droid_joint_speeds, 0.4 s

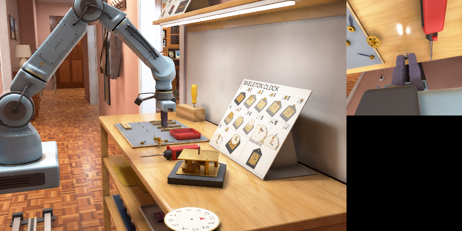R joints -4 32 -11 104 -6 51 -23, 558 -37 117, 0 -1 -100, -1 -100 1, 8. Torso joints 503. Base. Camera 171 -1254 387, 32 93 -19, 94 -33 0

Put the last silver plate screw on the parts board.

[-0.55, 0.02, -0.01, 0.07, 0.09, -0.12, 0.53, 1.00, 0.001, 0.000, 0.000, 0.000]
